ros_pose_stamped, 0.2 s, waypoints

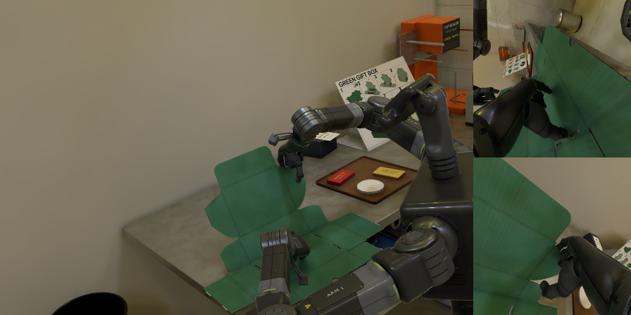R 534 -202 173, 0 0 -100, 80 -60 0, 43, tips 15 7 120, 16 86 121, 6 44 74, -10 40 66, -21 39 60. L 467 29 17, 57 -29 -77, 45 89 0, 59, tips 17 3 124, 17 -98 126, 6 -44 74, -10 -40 66, -21 -39 59. Base. Camera -150 1228 914, 48 -79 -38, -88 -46 -14
right_pose: {position: {x: 0.5339, y: -0.2016, z: 0.1726}, orientation: {x: -0.894, y: -0.447, z: 0.002, w: 0.000}}
right_gripper: {position: 0.0431}
right_thumb: {thumb_x: 0.0154, thumb_y: 0.0069, thumb_z: 0.1198}
right_index: {index_x: 0.0156, index_y: 0.0862, index_z: 0.1211}
right_middle: {middle_x: 0.0058, middle_y: 0.0437, middle_z: 0.0742}
right_ring: {ring_x: -0.0096, ring_y: 0.0399, ring_z: 0.0664}
right_little: {little_x: -0.0211, little_y: 0.0389, little_z: 0.0597}
left_pose: {position: {x: 0.4666, y: 0.0286, z: 0.0173}, orientation: {x: 0.219, y: 0.915, z: -0.080, w: 0.328}}
left_gripper: {position: 0.0591}
left_thumb: {thumb_x: 0.0169, thumb_y: 0.0034, thumb_z: 0.1241}
left_index: {index_x: 0.0173, index_y: -0.0976, index_z: 0.1256}
left_middle: {middle_x: 0.0060, middle_y: -0.0440, middle_z: 0.0741}
left_ring: {ring_x: -0.0096, ring_y: -0.0399, ring_z: 0.0656}
left_little: {little_x: -0.0209, little_y: -0.0390, little_z: 0.0592}
base: {forward: 0.0000, left: 0.0000, turn_left: 0.000}

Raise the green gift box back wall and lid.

right_pose: {position: {x: 0.4887, y: -0.1801, z: 0.1926}, orientation: {x: -0.894, y: -0.448, z: 0.002, w: 0.000}}
right_gripper: {position: 0.0433}
right_thumb: {thumb_x: 0.0150, thumb_y: 0.0066, thumb_z: 0.1208}
right_index: {index_x: 0.0156, index_y: 0.0862, index_z: 0.1199}
right_middle: {middle_x: 0.0060, middle_y: 0.0439, middle_z: 0.0745}
right_ring: {ring_x: -0.0097, ring_y: 0.0408, ring_z: 0.0664}
right_little: {little_x: -0.0205, little_y: 0.0389, little_z: 0.0598}
left_pose: {position: {x: 0.4639, y: 0.0295, z: 0.0053}, orientation: {x: 0.216, y: 0.922, z: -0.076, w: 0.313}}
left_gripper: {position: 0.0442}
left_thumb: {thumb_x: 0.0198, thumb_y: 0.0004, thumb_z: 0.1250}
left_index: {index_x: 0.0163, index_y: -0.0945, index_z: 0.1263}
left_middle: {middle_x: 0.0060, middle_y: -0.0435, middle_z: 0.0740}
left_ring: {ring_x: -0.0096, ring_y: -0.0395, ring_z: 0.0650}
left_little: {little_x: -0.0207, little_y: -0.0390, little_z: 0.0594}
base: {forward: 0.0005, left: 0.0003, turn_left: 0.000}
